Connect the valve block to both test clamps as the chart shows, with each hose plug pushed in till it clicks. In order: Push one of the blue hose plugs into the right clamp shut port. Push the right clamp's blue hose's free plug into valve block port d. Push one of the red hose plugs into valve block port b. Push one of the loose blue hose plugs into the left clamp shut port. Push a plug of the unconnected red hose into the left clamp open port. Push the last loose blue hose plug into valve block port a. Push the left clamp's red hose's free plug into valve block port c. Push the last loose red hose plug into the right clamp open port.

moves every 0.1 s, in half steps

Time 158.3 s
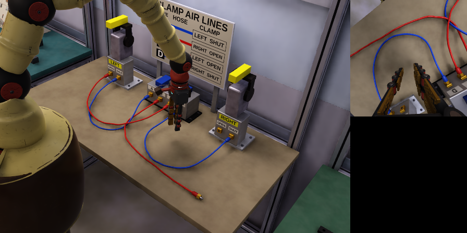C538 R518736541498600499469501595032e465583509

R521498409498536499500
R523496410499536497500
R523496410499536497500
R521496409498536499500
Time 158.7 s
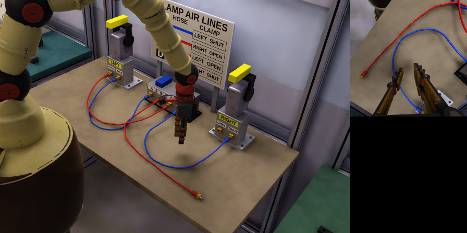C538 R523736522499600499495501600032e468581498

R520496411498536499500
R520496411498536499500
R520496411500536500500
R520496411500536500500
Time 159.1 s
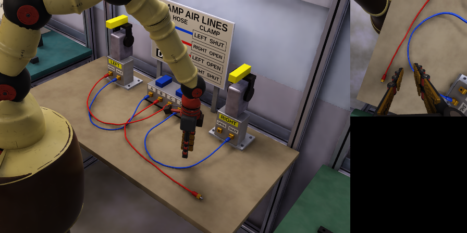C538 R528736503498600500522500598032e471580488

R521500409499536497500
R520502411499536497500
R519508413498536499500
R520516416498536499500
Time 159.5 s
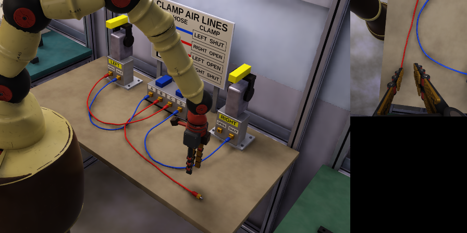C538 R532737484499600501548500588032e474580477

R519528424498534499500
R516532437498530499500
R507522462498518499500
hold
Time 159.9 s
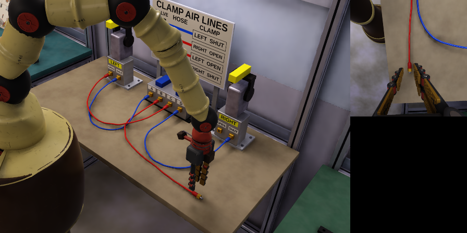C538 R536743473499600501563500578032e479586469

hold
hold
hold
hold
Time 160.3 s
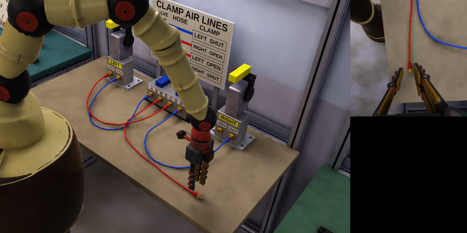C538 R535743473500600500562500578032e479585470

R497496498
hold
hold
hold
R498528503
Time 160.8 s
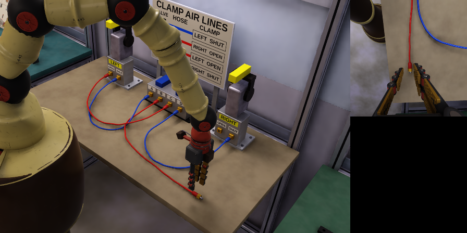C538 R535743473500600500562500578032e479585469

R501556506500498500500
R498562503
R502546501501498498500
R496530500
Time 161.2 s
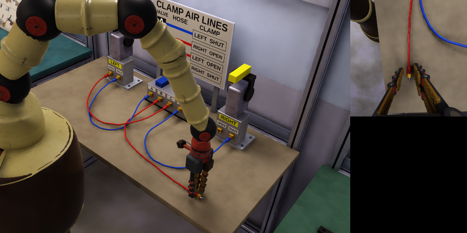C538 R536755474499600500561501579032e484594470

R496518500
R496508500
R496504500
R496506500500500500468
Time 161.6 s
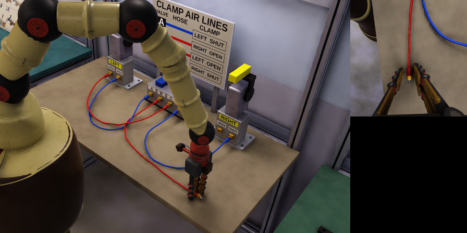C538 R536757474500600500561500579032e485597470

hold
hold
hold
hold
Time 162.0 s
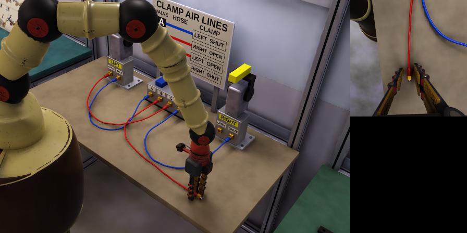C538 R536757474499600500561501579028e485597470

hold
R497504501
hold
hold
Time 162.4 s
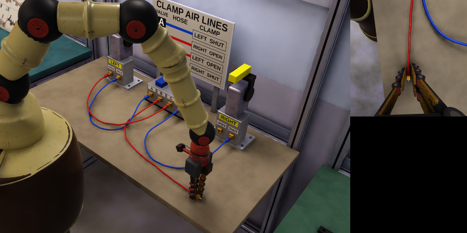C538 R536758474499600500561500579015e485597470

hold
hold
hold
R499476509501494498500
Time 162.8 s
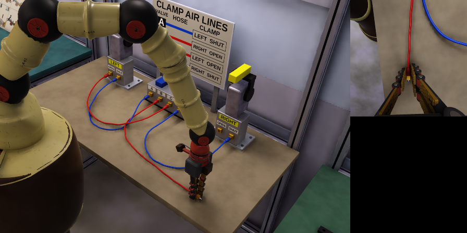C538 R536757474500600500561500579015e485597470

R501450517499486497500
R502434520496478495500
R501438522493470496500
R502444527492466495500
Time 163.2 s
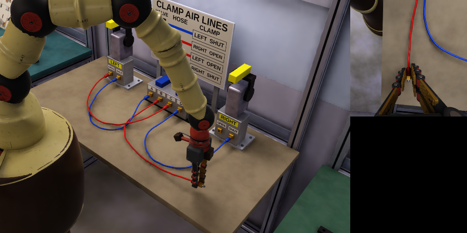C538 R537745478504600497545501589015e480588473

R507452535492464495500
R511462542492464495500
R514468549492464495500
R514476553492466495500
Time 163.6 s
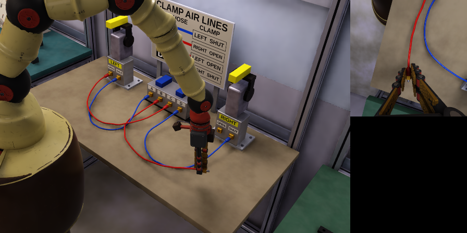C538 R540738488509599492520506598015e476583480

R513486555490466496500
R513492555490466496500
R513496555490466496500
R515496556490466496500
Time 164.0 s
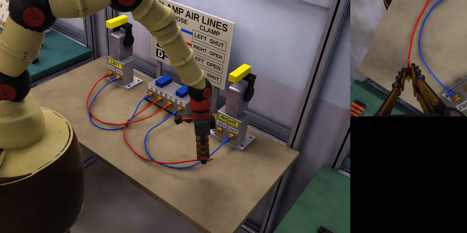C538 R543738500513598488495513599015e475584488

R515496556490466496500
R513496555489464498500
R513498555488466497500
R513498555488466497500
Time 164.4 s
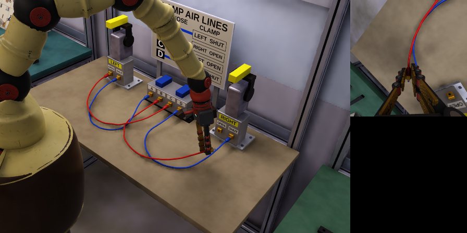C538 R547738512519597483471522593015e474587497

R512498557488466497500
R513496555487466499500
R512500557487466499500
R512504557487466499500
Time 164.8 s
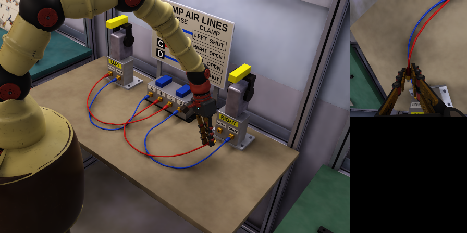C538 R550738524524595479448531580015e474591505

R508508555486466500500
R507512554486468500500
R501520552486468500500
R495528546486470500500
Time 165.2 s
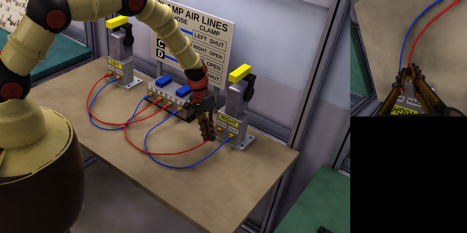C538 R552743535528593475431538561015e474598514

R494528541488474500500
R493516522493484500500
R496502507
hold
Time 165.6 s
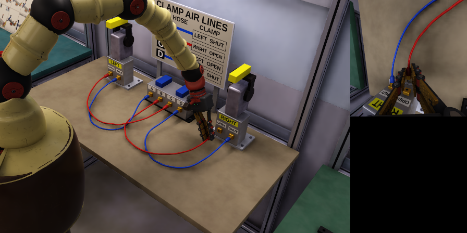C538 R552746540530591473425540553015e474603519

hold
hold
R498498499
R504496505
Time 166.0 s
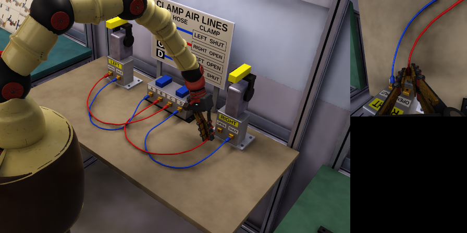C538 R552746540530591473425540553015e474603519

R515496514
R521494520
R516496519
R511496516
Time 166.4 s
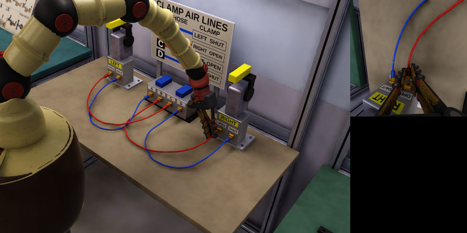C538 R556746544530591473425540553015e476605520

R507496511
R505496510
R505494510
R504496509
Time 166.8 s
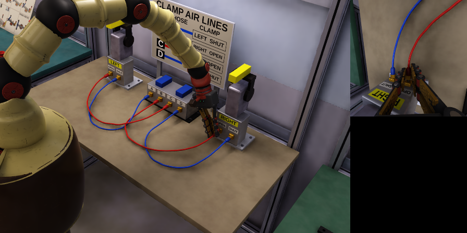C538 R557746545530591473425540553015e476607521

hold
hold
hold
R503496507
R507496511
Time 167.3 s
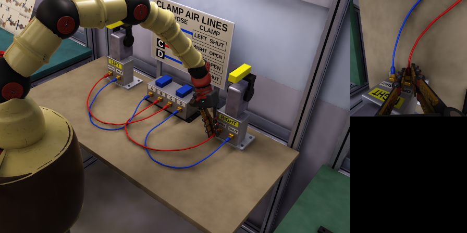C538 R558746546530591473425540553015e477608522

R509496515
R511496516
R509496515
hold
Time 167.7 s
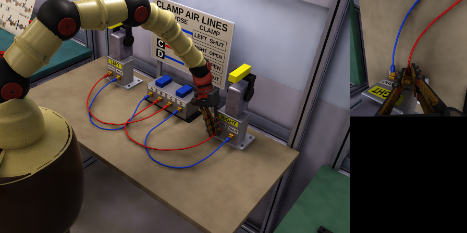C538 R559746547529591472425540553015e477610523

hold
R501496506
R497496501
R495496497
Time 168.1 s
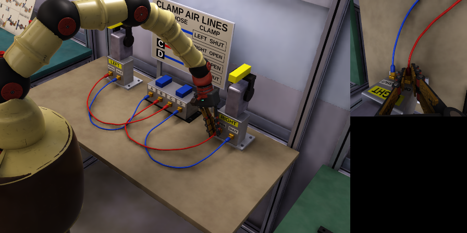C538 R559746547530591472425540553015e477609522

R493496496
hold
hold
R496496500
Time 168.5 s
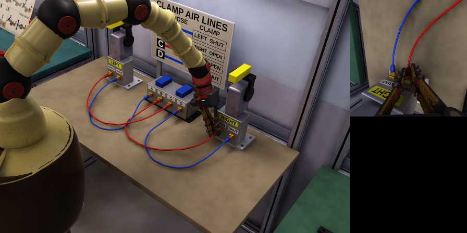C538 R559746547530591473425540553015e477608522

R497496501500500500517
hold
hold
R497496501
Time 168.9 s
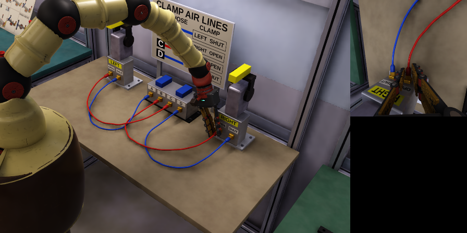C538 R559746547530591473425540553025e477608522

hold
hold
R494492499
R478468493
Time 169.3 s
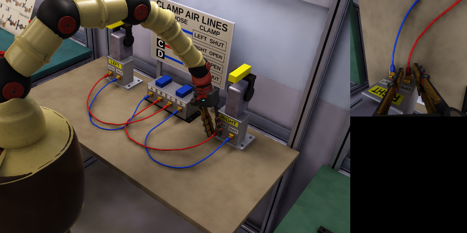C538 R558746547530591473425540553032e477608522

R460444485500500500540
R443430467500500500540
R434432447500500500540
R435442431500502500540
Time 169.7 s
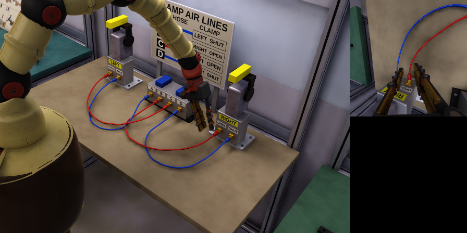C538 R546732539531591474425541553032e469592517

R437452423499502502540
R443462429499500502540
R453468440497500501540
R471480463
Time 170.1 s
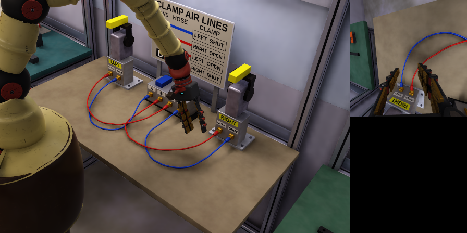C538 R535725525531591474425541553062e461579508

hold
R498498499
hold
hold
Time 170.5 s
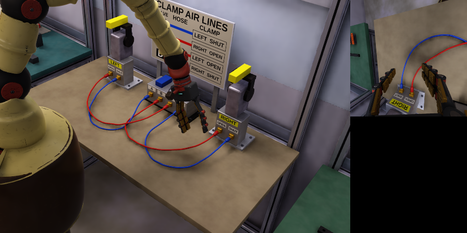C538 R535725525531591473425541553080e460578507

hold
hold
hold
hold
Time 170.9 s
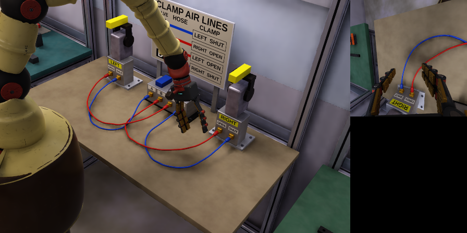C538 R535725525531591473425541553080e460578507

hold
hold
hold
hold
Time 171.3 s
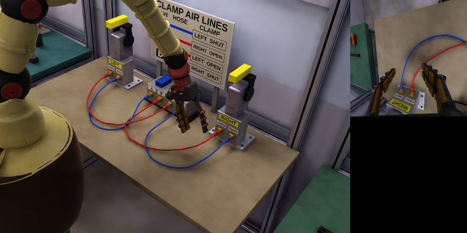C538 R535725525531591473425541553080e460578507

hold
hold
hold
hold
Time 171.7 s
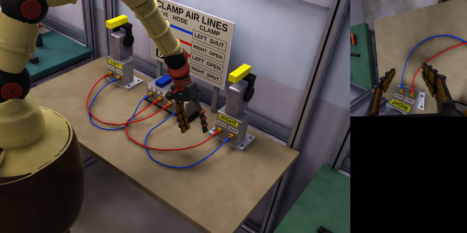C538 R535725525531591473425541553080e460578507

done
